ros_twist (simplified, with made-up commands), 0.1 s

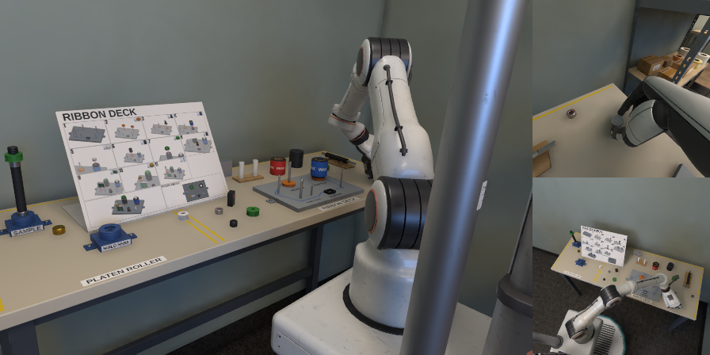R 469 -647 22, 24 -41 -88, -87 -50 0, 15, tips 22 41 177, 22 94 178, 9 62 106, -14 57 94, -30 55 85. Base. Camera -204 604 450, 67 -67 -32, -70 -71 5

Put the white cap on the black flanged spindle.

twist: {linear: {x: 0.000, y: 0.000, z: 0.000}, angular: {x: 0.00, y: 0.00, z: 0.00}}
gripper: {position: 0.000}
thumb: {thumb_x: 0.000, thumb_y: 0.018, thumb_z: -0.009}
index: {index_x: 0.000, index_y: -0.015, index_z: -0.009}
middle: {middle_x: 0.000, middle_y: 0.000, middle_z: 0.000}
ring: {ring_x: 0.000, ring_y: 0.000, ring_z: 0.000}
little: {little_x: 0.000, little_y: 0.000, little_z: 0.000}
cmd_vel: {linear: {x: 0.000, y: 0.000}, angular: {z: 0.00}}
